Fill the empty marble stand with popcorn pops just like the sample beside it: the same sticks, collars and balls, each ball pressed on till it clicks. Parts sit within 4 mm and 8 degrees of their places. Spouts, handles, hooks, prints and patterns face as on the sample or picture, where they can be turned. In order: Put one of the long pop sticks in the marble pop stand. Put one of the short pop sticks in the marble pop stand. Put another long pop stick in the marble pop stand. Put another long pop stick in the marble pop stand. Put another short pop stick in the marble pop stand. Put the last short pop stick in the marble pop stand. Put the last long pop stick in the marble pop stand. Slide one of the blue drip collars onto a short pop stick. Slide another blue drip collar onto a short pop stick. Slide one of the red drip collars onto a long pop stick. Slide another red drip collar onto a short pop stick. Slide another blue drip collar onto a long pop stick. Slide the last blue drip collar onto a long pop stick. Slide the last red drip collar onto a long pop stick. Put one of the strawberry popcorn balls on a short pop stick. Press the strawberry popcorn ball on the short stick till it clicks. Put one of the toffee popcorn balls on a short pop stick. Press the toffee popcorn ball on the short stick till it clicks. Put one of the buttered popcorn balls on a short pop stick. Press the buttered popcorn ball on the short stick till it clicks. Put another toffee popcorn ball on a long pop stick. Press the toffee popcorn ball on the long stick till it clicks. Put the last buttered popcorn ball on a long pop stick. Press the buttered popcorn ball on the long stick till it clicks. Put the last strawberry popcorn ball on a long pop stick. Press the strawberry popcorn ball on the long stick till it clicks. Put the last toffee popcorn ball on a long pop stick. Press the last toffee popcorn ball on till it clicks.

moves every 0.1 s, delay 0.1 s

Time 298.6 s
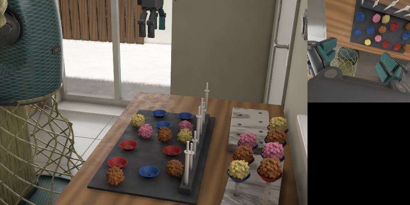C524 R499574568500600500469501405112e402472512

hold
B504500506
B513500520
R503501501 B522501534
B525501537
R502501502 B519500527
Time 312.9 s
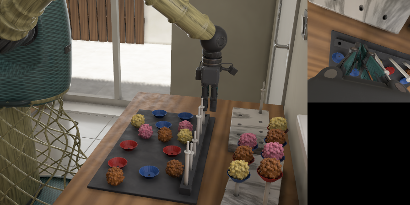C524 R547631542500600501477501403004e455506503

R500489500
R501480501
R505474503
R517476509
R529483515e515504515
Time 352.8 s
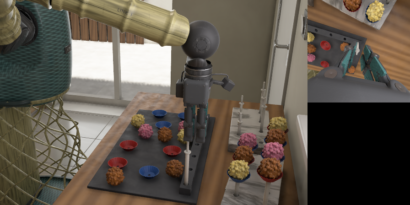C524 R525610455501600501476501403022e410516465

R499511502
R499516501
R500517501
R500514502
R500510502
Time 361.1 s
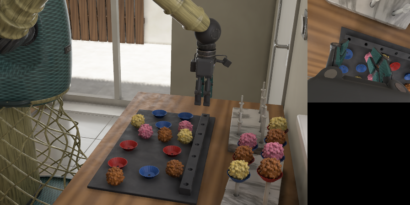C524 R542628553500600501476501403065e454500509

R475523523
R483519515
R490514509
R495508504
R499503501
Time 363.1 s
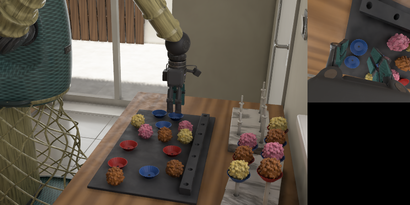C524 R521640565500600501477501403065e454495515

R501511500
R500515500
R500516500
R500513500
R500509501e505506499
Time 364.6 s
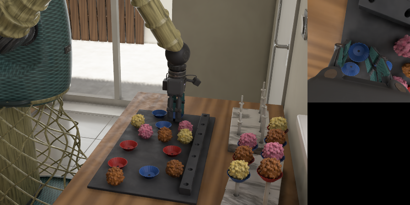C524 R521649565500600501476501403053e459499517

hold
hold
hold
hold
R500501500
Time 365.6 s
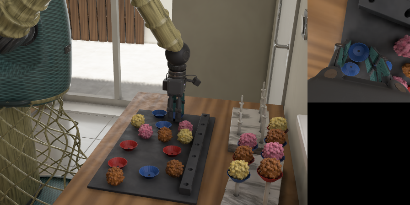C524 R521649565500600501476501403053e459499517

hold
hold
hold
hold
hold
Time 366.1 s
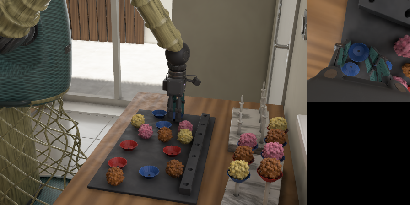C524 R521649565500600501476501403053e459500517

hold
R500496500
R502490500
R510482500
R519476499
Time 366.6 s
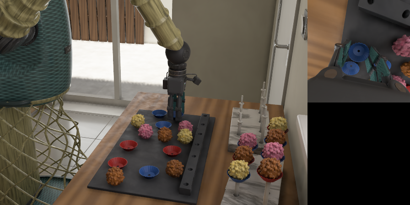C524 R521647565500600501476501403053e458498517

R531474498e498503493
R539474498e503507495
R543476498e507509500
R544478498e510509504
R545478498e512510506
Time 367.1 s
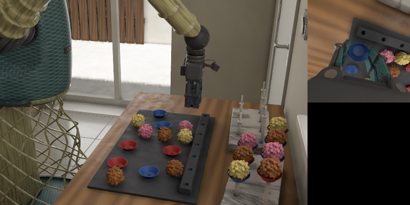C524 R539633564500600501476501403053e458500515

R545478498e513510508
R545478498e514511509
R545478498e515512511
R545479498e516513513
R544480498e518515515
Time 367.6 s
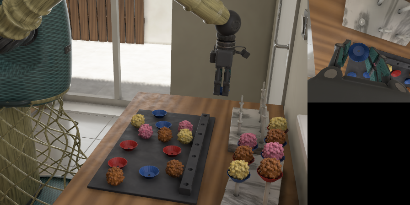C524 R563621562500600501476501403053e466507519

R540484498
R533490499
R522497499
R512503500
hold
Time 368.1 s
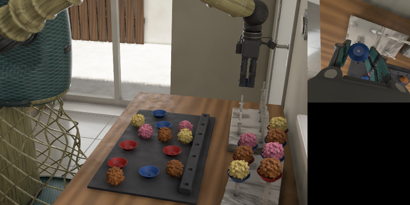C524 R583614561500600501476501403053e475515527

R500501500
hold
hold
R496506500
R491511500
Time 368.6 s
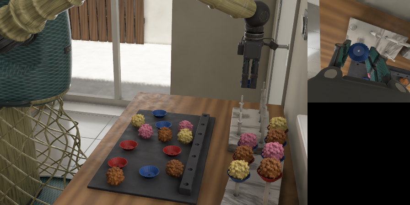C524 R584615561500600501476501403053e476516527

R490514500
R492514500e499503494
R495514500e501506494
R498513500
R499514500
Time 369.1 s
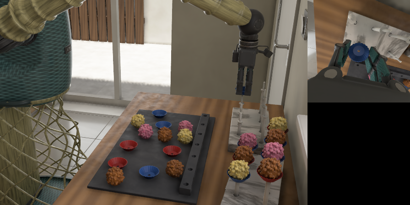C524 R580622561500600501476501403053e475517525

R500514501
R500513501
R500512500
R500510500
R500506500
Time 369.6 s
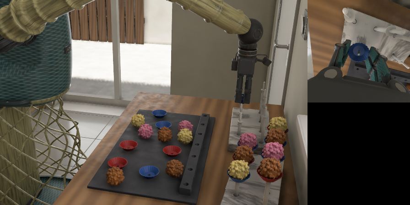C524 R580629561500600501476501403053e477520525

hold
hold
R500500500
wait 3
R500500500500500500510
R500500500500500500509
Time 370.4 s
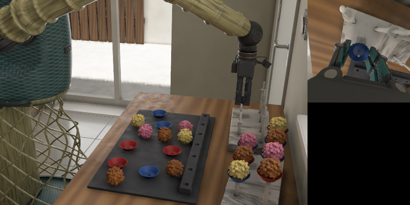C524 R580631561500600501476501403053e477521525

hold
hold
R499498501
R498494501
R493489499
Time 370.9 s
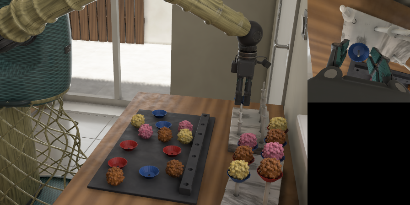C524 R580630561500600501476501403062e477520525

R481486496
R467488493
R457493490e473475477
R451500488500500500503e471477475
R449505489e471479477
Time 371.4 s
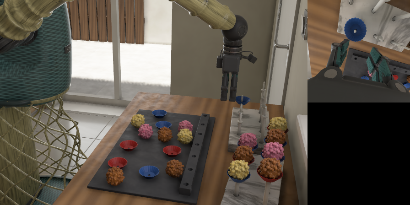C524 R564625557501600501476501403062e468510518

R449506489e472482479
R449506489e472483481
R449507489e473484482
R449507489e473485483
R449508489e474486485
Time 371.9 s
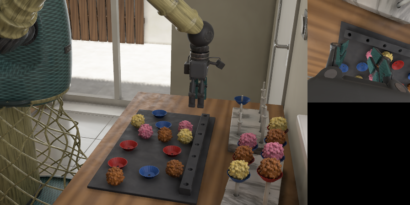C524 R536629551501600501476501403065e452499507

R450511489e475488486
R454513490e479491489
R461516492e486495492
R472517494
R485515497
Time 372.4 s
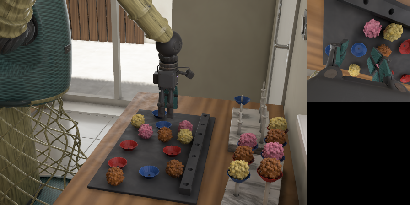C524 R511637546501600501476501403065e440493500

R494510499
R499504500
R500501500
hold
hold
R501504501
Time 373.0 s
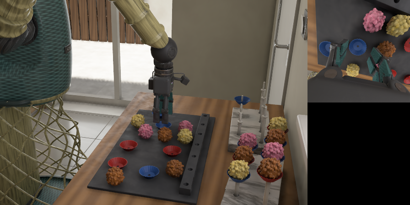C524 R508640545501600501476501403065e440494500

R501510502
R501514502
R501516502
R500514501
R500510500e505507499
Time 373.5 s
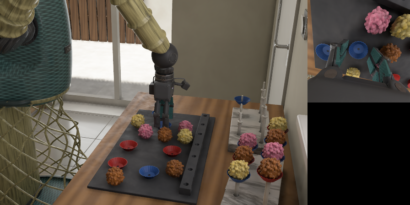C524 R509646546500600501476501403065e445496503

R500505501e502505498
R499502501e501502499
Re501500500
R500500500
hold
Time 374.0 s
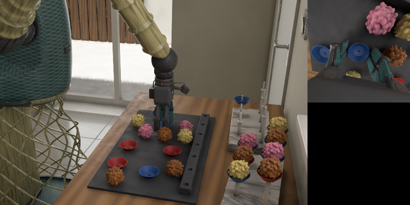C524 R509649546500600501476501403065e447498502

R500500500500500500485
hold
hold
hold
hold
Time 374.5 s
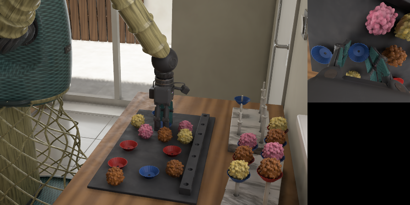C524 R509649546500600501476501403053e447498502

R500500500500500500496
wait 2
R500494500
R500488500
R502478500
R505469499
R514461496e480491491
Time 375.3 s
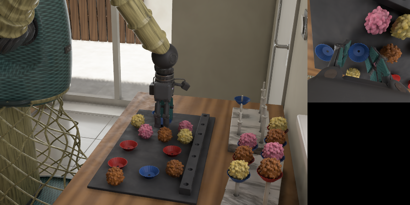C524 R509644545501600501476501403053e443495502

R522459494e483496490
R530463490e492500493
R537469488e501503496
R542476488e508507499
R544481486e514511502
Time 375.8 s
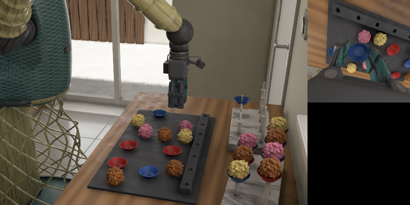C524 R523623541500600501476501403053e437493498

R546486486e518513504
R547488485e521514506
R548491485e523516507
R548492485e525518508
R547493485e526519510
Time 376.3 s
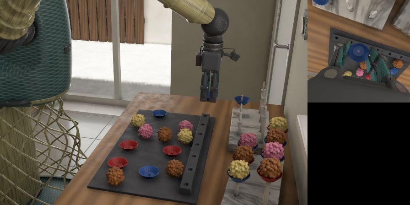C524 R548615533500600501476501403053e447501500

R546494486e526520511
R542497488
R534501490
R522504494
R511506496
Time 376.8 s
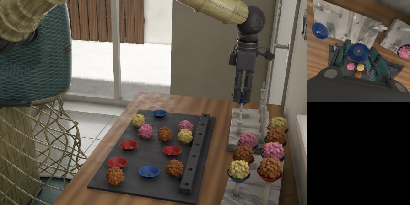C524 R571613525500600501476501403053e461512506

R504504499
hold
hold
hold
hold
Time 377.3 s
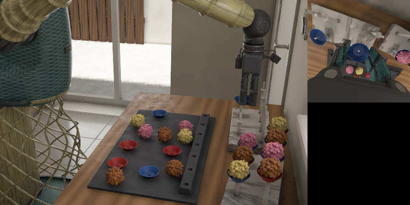C524 R575615524501600501476501403053e463514507

R496505500
R491510500
R490514499
R492514499e498505493
R495515500
